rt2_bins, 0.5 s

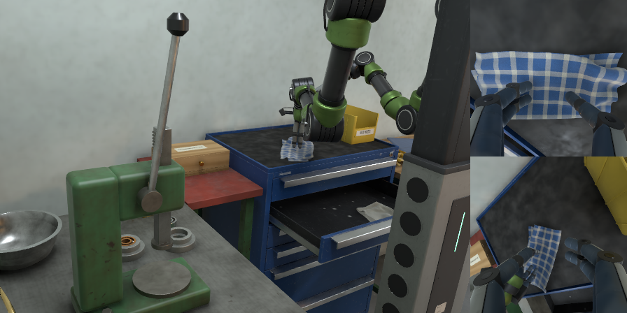R 583 -183 1122, 31 23 -92, -36 -87 -34, 50, tips 0 -34 145, 12 33 147, -12 33 147. L 548 -50 997, -1 1 -100, 72 -69 -2, 51, tips 0 35 145, 12 -33 147, -12 -34 147. Base. Camera -721 1038 1489, 80 -50 -33, -52 -85 6

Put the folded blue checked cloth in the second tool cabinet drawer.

0 128 128 128 128 128 128 154 128 128 128 128 128 128 128 128 128 128 128 117 128 128 128 151 128 128 128 128 128 128 128 128 128 128 128 128
